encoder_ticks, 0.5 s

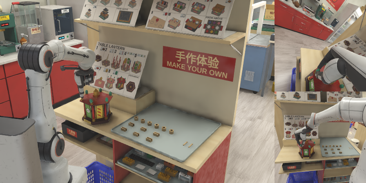R joints 2 -4 115 20 45 -62, 586 75 173, 3 2 -100, 87 49 3, 1, tips 22 51 176, 23 83 178, 10 64 89, -14 61 79, -31 59 72. Torso joints 453. Base. Camera -814 -572 831, 90 21 -39, 22 -97 0
2069,2002,3354,2271,2562,1337,1,22,51,176,23,83,178,10,64,89,-14,61,79,-31,59,72,453,0,0,2048

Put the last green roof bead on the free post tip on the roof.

2071,2006,3362,2284,2551,1327,0,23,63,173,24,71,174,10,64,89,-14,61,79,-30,59,72,453,0,0,2048
